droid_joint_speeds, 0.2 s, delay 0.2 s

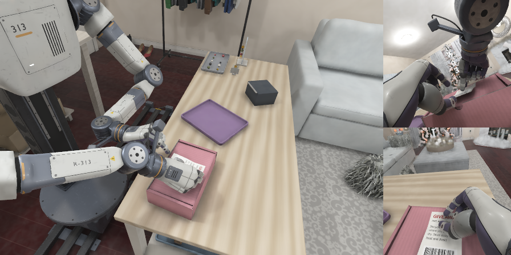R joints 78 31 -106 88 25 -25 122, 646 -3 84, 9 67 -74, 99 -10 3, 4, tips 16 34 124, 15 62 125, 6 43 74, -10 40 66, -22 39 59. L joints 38 16 -88 101 -56 -94 98, 534 -7 106, 85 6 -53, -51 -16 -84, 12, tips 16 -27 124, 15 -66 125, 7 -43 74, -10 -41 66, -21 -39 59. Torso joints 626. Base. Camera 786 -385 638, -29 68 -68, 90 44 6

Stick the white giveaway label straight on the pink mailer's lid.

[0.13, 0.26, -0.03, 0.61, -0.16, -0.31, 0.24, 0.81, 0.014, 0.000, 0.002, 0.006, -0.020, 0.001, 0.000, 0.000, 0.000, 0.000, 0.000, 0.000, 0.000, 0.000, 0.000, 0.12, 0.74, -0.11, 0.61, 0.10, 0.40, 0.35, 0.82, 0.000, 0.000, 0.000, 0.000, 0.000, 0.000, 0.000, 0.000, 0.000, 0.000, 0.000, 0.000, 0.000, 0.000, 0.000, -0.001, 0.000, 0.000, 0.00]
